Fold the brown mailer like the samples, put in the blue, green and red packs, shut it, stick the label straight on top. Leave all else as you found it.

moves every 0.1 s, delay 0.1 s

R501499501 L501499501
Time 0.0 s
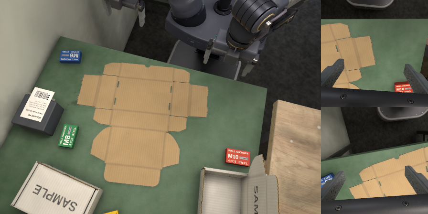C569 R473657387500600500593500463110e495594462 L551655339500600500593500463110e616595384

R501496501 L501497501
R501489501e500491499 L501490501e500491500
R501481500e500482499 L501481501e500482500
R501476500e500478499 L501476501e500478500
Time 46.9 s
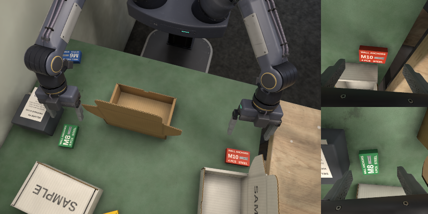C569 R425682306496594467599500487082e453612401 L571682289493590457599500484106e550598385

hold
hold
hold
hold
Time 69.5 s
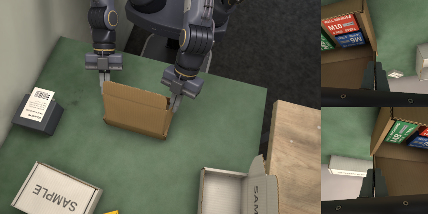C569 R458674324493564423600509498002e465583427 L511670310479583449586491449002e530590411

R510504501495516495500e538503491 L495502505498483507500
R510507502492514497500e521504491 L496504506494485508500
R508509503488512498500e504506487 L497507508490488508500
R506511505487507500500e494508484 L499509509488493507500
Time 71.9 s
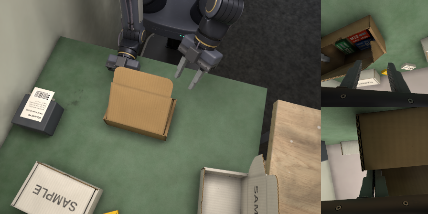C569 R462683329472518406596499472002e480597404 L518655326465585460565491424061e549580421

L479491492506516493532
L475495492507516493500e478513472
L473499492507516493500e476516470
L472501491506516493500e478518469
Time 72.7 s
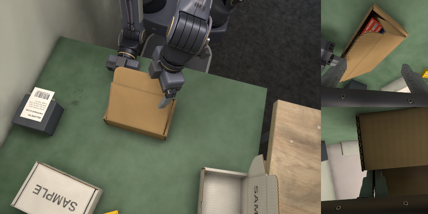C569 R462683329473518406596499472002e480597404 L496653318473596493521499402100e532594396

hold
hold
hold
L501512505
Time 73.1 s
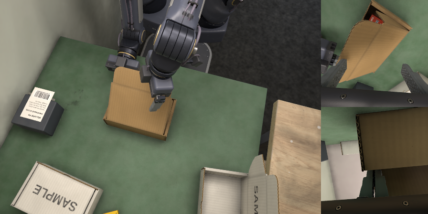C569 R462683329473518406596499472002e480597404 L494653317475597496516500401100e532595395

L502525510500501500500
L502532511
L502534507
L500533499e491507497
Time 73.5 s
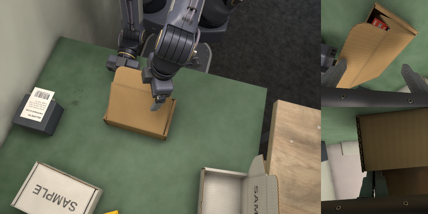C569 R462684329473518406596499472003e480598403 L495661321475597497515501401101e532594397

L498528492
L497522487
L497515486
L497509488
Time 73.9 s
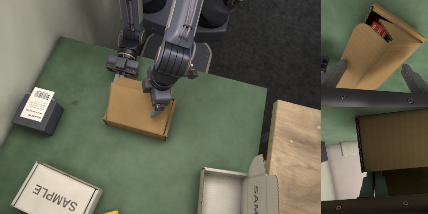C569 R462684328473518406596499472002e480597403 L494674318474597498515502401101e528599392

R501499501 L498504492
L502495505
R501500501501500500514 L505487516
L504488514
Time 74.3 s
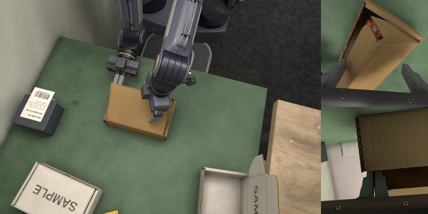C569 R462684328473519406596499472002e480597404 L493675316475597498515502401100e528599392

L502495506
R501500501
hold
hold
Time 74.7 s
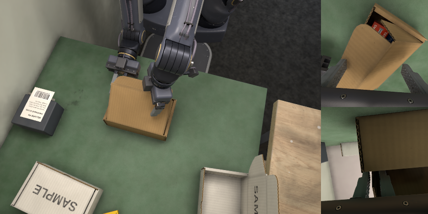C569 R463684328473519406596499472016e480597404 L494672320475597497515501401100e530596395

R500498504
R502496520
R500493536502500499500
R481494535507500498500
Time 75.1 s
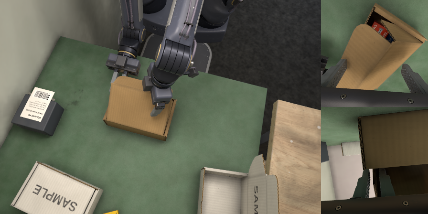C569 R463684332473520406596499472016e480596405 L494672320475597497515501401100e530596395

R462499523511500498500
R461502507514499496500
R470502494515498495500
R482502481516498493500
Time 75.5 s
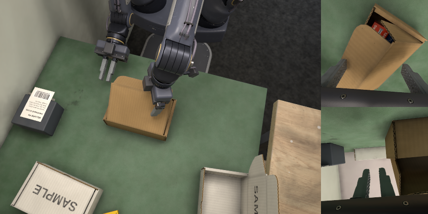C569 R451683342475534410596499473016e468588417 L494672320475597497515501401100e530596395

R492503472517497492500
R495502468518497492500
R496501470518497492500
R496501470518497492500
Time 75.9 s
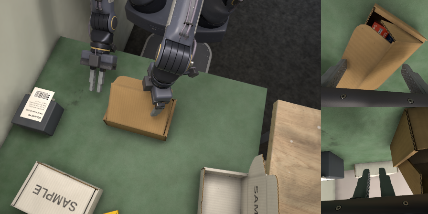C569 R445684329484560422597494476016e460586421 L494672320475597497515501401100e530596395

R496502470518497492500
R496502470518497492500
R496501470518497492500
R497501471517497491500
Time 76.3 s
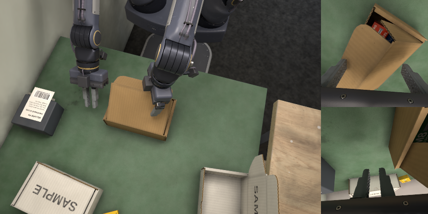C569 R443685315496580441597489478016e456594412 L494672320475597497515501401100e530596395

R501501472516497491524
R510502475516497490500
R521503479515497488500
R533506484513497487500
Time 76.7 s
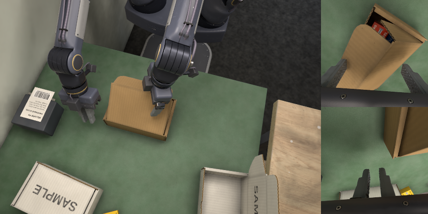C569 R445686303511592462596480478016e454608396 L494672320475597497515501401100e530596395

R543507487512497486500
R549508488512498485500
R548508490511498485500
R544509494508498488500
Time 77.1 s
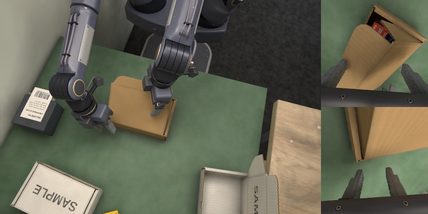C569 R461689298529593479591466477040e456621387 L494672320475597497515501401100e530596396

R537510499506499492500
R531511503503500495500
R524512506
R513507506
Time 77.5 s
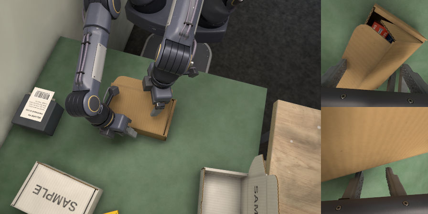C569 R478695297542590488586456475040e461630382 L494672320475597497515501401100e530596396

hold
R501500502
hold
L500501500
L500510498
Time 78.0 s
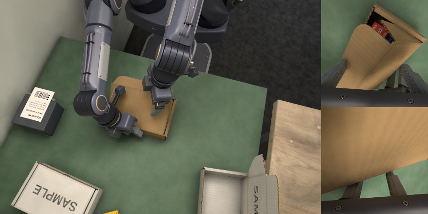C569 R480696297542590488586456475041e461629382 L494672320475597497515501401100e530596395

L499519496e492509493
L499522494e491511491
L498519493e493511491
L499517497e495508494
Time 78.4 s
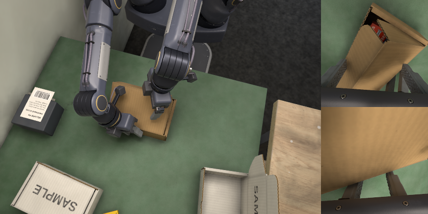C569 R480696297542590488586456475041e461629382 L494678318475597497515501401101e528598393

L501516501e496505497
L502514504
L503516507500499500509
L505517509
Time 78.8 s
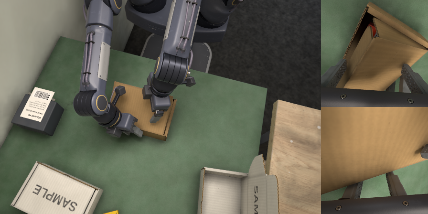C569 R480696298542590488586456475041e461630382 L494683318475597495515499401101e527599393

L506516510
hold
L505509506
hold
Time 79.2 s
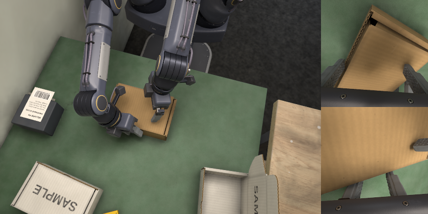C569 R480696298542590488586456475040e461629382 L494687320474596493514497401110e527599394

hold
hold
hold
R487480500501503506500
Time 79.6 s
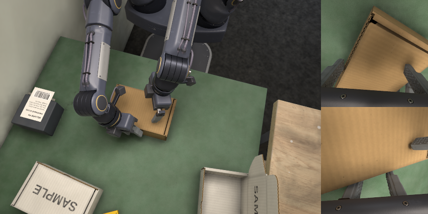C569 R480696298542590488586456475040e461629382 L495687321474596494515498401110e527599394

R475463499501507511490 L503500502
R473463502498510511500 L503491502
R475475507495512508500 L502483500
R476482511492514506500 L498486491498499500500
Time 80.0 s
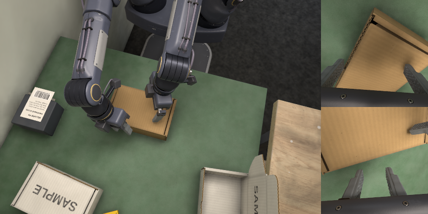C569 R471684298528594483588467465040e462623385 L495685321475597495515499401110e527598394

R478489513490515505500 L495496484496499499500
R478492514489515505500 L497505487496499499500
R478492515489515504500 L499508495e493507498
R479491515489515504500 L500509499498499500500
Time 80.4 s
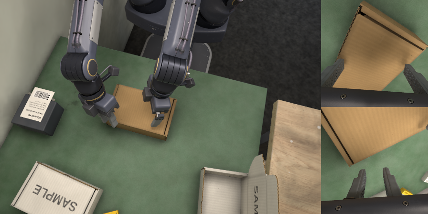C569 R460679304514591461580466450030e461601401 L494685315476597491517495402110e526600393

R478491515489516504500 L500507500499499500460
R478491515489516504500 L501494499500499500460
R478491515489515505500 L503481497500497499460
R479491514489515505500 L506477492501493497500
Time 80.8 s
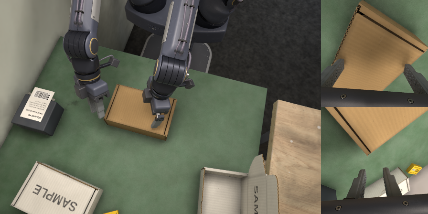C569 R450675310498584445569462438030e463592412 L494683314477597490519494402110e525600393

R478491515488515504500 L509479487504489496500
R478493515488515503500 L511483483505487494460
R478494515489514502500 L512484482505486494460
R479495515488513500500 L512484483505485494460
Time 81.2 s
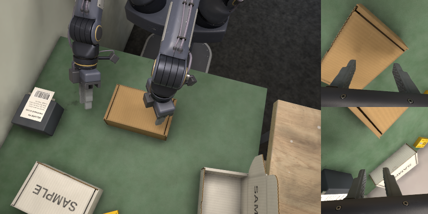C569 R440672316481573434556453432030e469587418 L498675308486599493536498407053e524605388

R478497516487512499500 L512484483505486494460
R479500515487511498500 L506491491503492496461
R478501515487511496500 L503497497
R478503515486509495500
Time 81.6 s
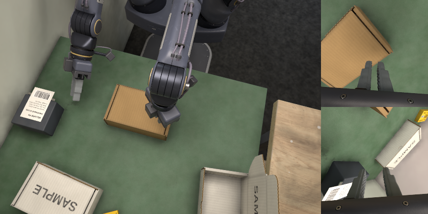C569 R432672322472561426544440433030e470585421 L501671303493600496548500412002e525609382

R480505515485508494500
R479506515485507493500
R480507514485506492500
R479508514484506492500
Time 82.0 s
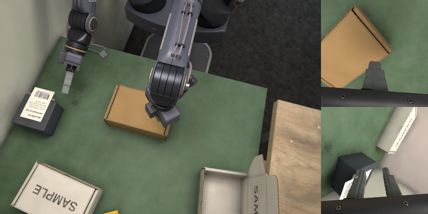C569 R422674328468547418530423444030e458586424 L501671303493600496548500412000e525610382

R480508514483505491500
R480508515483505491500
R480508516483505491500
R480508515483505491500
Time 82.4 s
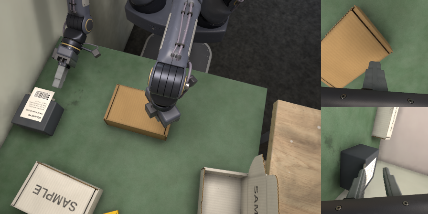C569 R413678334466530411515408463030e444591423 L501671303493600496548500412000e525609382

R479508515484505491500
R479509516484506491500
R481508515485505492500e481522485
R488504509490503495500e489515489
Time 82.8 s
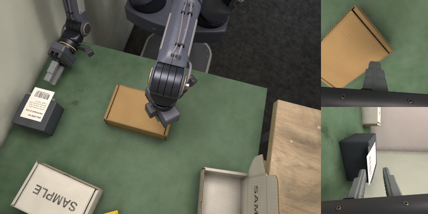C569 R403683341462511408498401488030e432601417 L501671303493600496548500412000e525609382

R496500503
hold
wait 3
L502499501
hold
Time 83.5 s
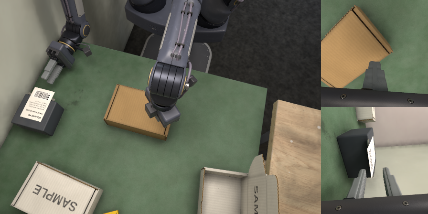C569 R402683342461509408496400492030e431603416 L501671303493600496548500412000e525609382

hold
hold
R498504489500500500494
R495509478
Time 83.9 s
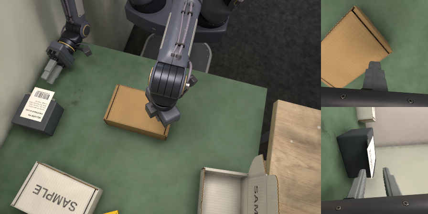C569 R402683342461509408497400492030e431602416 L501671303493600496548500412000e525609382

R495508475
R495502479
R498499488
hold
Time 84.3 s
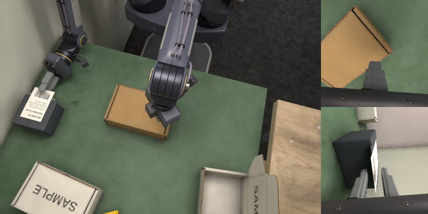C569 R399686331461509408496400492024e431607411 L501671303493600496548500412000e525609382

hold
R501498501500501500476
hold
hold
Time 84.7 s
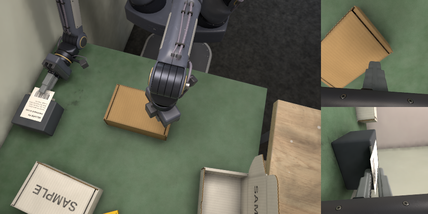C569 R399686331460509409496400492003e431607411 L501671303493600496548500412000e525609382

hold
R501499502
R503494510
R506487519
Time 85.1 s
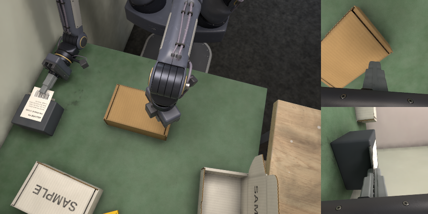C569 R399685332460509409496400491000e431606412 L501671303493600496548500412000e525609382

R508483524
R507483523
R507483523
R506484521
